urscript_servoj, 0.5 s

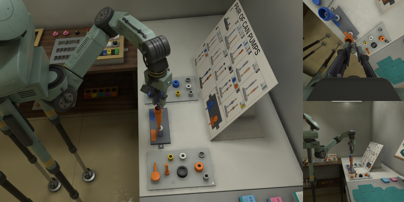R joints -40 116 69 105 -121 -101 -114, 618 -148 273, 0 0 -100, 65 -76 1, 19. Torso joints 621. Base. Camera 505 -793 1053, 8 64 -77, 98 -20 -7
servoj([-0.7000, 2.0264, 1.1956, 1.8406, -2.1171, -1.7682, -1.9949])
rq_move(214)
set_torso([0.621])
set_base([0.000, 0.000, 0.0000])

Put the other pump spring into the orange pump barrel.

servoj([-0.7508, 1.9997, 1.1830, 1.8968, -2.1124, -1.7660, -1.9961])
rq_move(223)
